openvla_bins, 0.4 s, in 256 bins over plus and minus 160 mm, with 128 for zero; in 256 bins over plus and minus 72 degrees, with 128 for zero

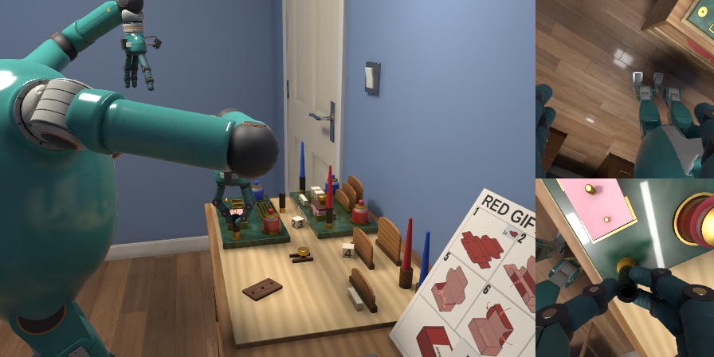R -82 96 1079, 2 95 31, 98 5 -21, 8, tips 0 -13 145, 12 12 146, -12 12 146. L -389 -287 1328, 3 95 30, 62 22 -75, 126, tips 0 75 145, 12 -74 147, -12 -74 147. Base. Camera 507, -3 -95 -31

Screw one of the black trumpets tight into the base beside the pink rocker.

129 128 129 130 197 150 0 128 128 128 128 128 128 128 128 128 128 128 128 128 128 128 255 128 128 128 128 128 128 128 128 128 128 128 128
